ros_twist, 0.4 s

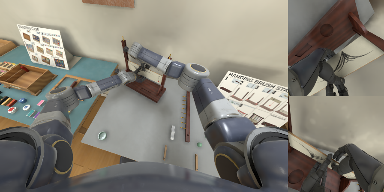R 666 -13 175, 0 -1 -100, 83 -56 0, 15, tips 15 33 123, 23 64 125, 6 64 125, -10 40 65, -21 39 59. L 682 16 135, 82 -57 1, -1 0 100, 85, tips 15 2 124, 21 -98 125, 3 -97 125, -13 -98 122, -28 -93 108. Base. Head 0 57. Camera 105 1 675, 54 0 -84, 0 -100 0

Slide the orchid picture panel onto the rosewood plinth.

right_twist: {linear: {x: -0.001, y: 0.002, z: -0.012}, angular: {x: 0.00, y: 0.00, z: 0.00}}
right_gripper: {position: 0.011}
right_thumb: {thumb_x: 0.000, thumb_y: -0.011, thumb_z: 0.007}
right_index: {index_x: 0.002, index_y: -0.005, index_z: 0.005}
right_middle: {middle_x: 0.000, middle_y: -0.004, middle_z: 0.004}
right_ring: {ring_x: -0.001, ring_y: -0.003, ring_z: 0.008}
right_little: {little_x: 0.001, little_y: 0.000, little_z: 0.007}
left_twist: {linear: {x: 0.000, y: 0.000, z: 0.000}, angular: {x: 0.00, y: 0.00, z: 0.00}}
left_gripper: {position: 0.070}
left_thumb: {thumb_x: 0.000, thumb_y: 0.000, thumb_z: 0.000}
left_index: {index_x: 0.000, index_y: 0.000, index_z: 0.000}
left_middle: {middle_x: 0.000, middle_y: 0.000, middle_z: 0.000}
left_ring: {ring_x: 0.000, ring_y: 0.000, ring_z: 0.000}
left_little: {little_x: 0.000, little_y: 0.000, little_z: 0.000}
cmd_vel: {linear: {x: 0.000, y: 0.000}, angular: {z: 0.000}}
head: {pan: 0.00, tilt: 0.00}
